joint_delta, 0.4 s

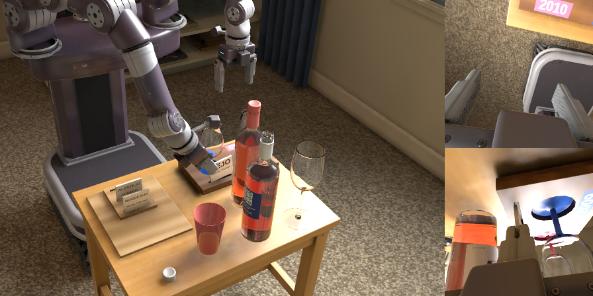R joints -21 58 22 74 74 33 46, 483 100 562, 2 58 -82, -100 2 -1, 4. L joints 27 10 34 125 0 11 -27, 280 302 658, 0 0 -100, 0 -100 0, 94. Torso joints 471. Base. Camera 1357 -473 1416, -66 46 -60, 54 84 5

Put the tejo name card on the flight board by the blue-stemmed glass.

R499493510508509497489499 L500499500501500500500500 B500500500
